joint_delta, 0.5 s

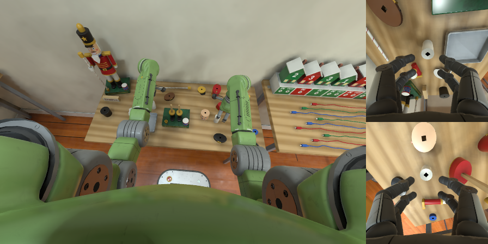R joints 0 -21 82 36 41 -119 62, 492 -195 103, 0 0 -100, 93 -35 0, 49, tips 19 -33 146, 18 32 147, -18 32 146, -18 -32 147. L joints 0 5 50 45 30 -122 34, 569 249 101, 2 21 -98, -99 10 0, 49, tips 19 32 147, 18 -32 146, -18 -32 147, -18 32 147. Torso joints 697. Base. Camera 95 4 801, 43 3 -90, 8 -100 0

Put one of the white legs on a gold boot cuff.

R498500493501491508500501t500500500i500500500m500500500r500500500 Li500500500m500500500r500500500
